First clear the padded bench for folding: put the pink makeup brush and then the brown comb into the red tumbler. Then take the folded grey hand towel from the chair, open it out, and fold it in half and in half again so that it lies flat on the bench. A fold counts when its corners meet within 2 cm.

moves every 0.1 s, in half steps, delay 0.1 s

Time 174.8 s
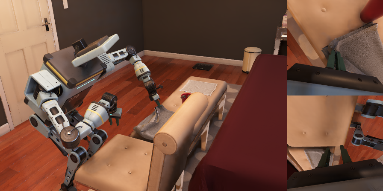C524 R449713622504595531402498518026e401688550 L524749749536593511530500405006e466644782

R584532563489492495500
R585532565488492494488
R583534562490492493500e560482578
R582534560491492491500e551482576
R576538556498492487500e536494565
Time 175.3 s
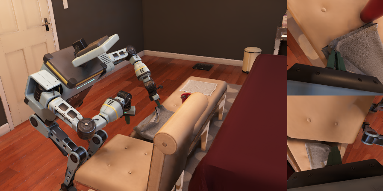C524 R470721638505597522401503511000e418686569 L524750749536593511530500405006e466643781

R569540552503494480500
R565540547505494477500 L500500500
R566542549505494477500
R566544549507494478500
R563544548507494478500
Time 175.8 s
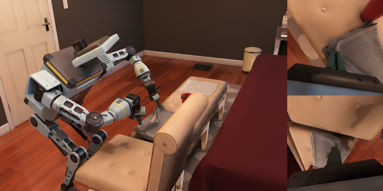C524 R489732652519595524402518505000e424687585 L524750749536593511530500405006e466644782

R561542545505494477500e505506548
R554542542505494477500e503506547
R548542537508496480500
R539544531507498483500
R524536520505498489500
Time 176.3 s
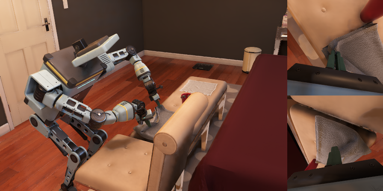C524 R504743664534589530407536501000e425689599 L524750749536593511530500405006e466644781

R512524511503500493500
R505510504502500496500
R501504502
hold
hold
